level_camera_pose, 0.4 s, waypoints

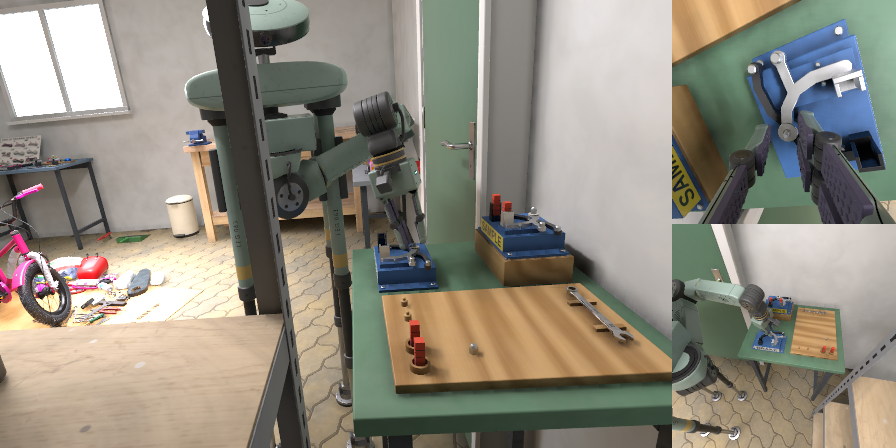R 128 279 748, 23 97 -10, -89 25 37, 25. Base. Camera 1177, -3 31 95, 100 9 0
R532570437523597490411525537025 B500500500

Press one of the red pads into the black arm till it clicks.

R526562403512599495403513522025
